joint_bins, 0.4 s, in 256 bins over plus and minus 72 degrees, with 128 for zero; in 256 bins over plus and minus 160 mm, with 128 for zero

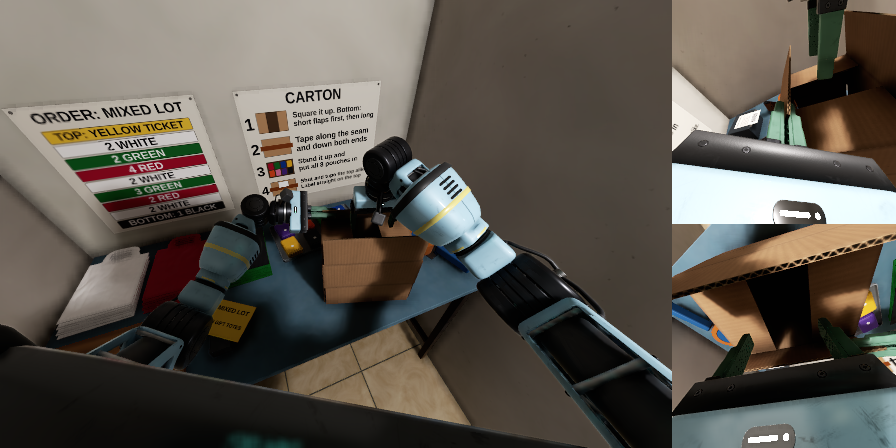R joints 75 2 -52 73 44 -105 39, 555 -16 256, 23 4 -97, -21 98 -1, 91. L joints 46 15 -15 72 93 -66 77, 595 99 245, 33 -93 -18, -79 -17 -58, 2. Torso joints 517. Base. Head 9 41. Camera 95 13 649, 74 11 -66, 15 -99 0

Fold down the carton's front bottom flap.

138 145 111 173 138 130 161 70 122 127 130 133 127 132 109 0 128 128 128 128 128 128
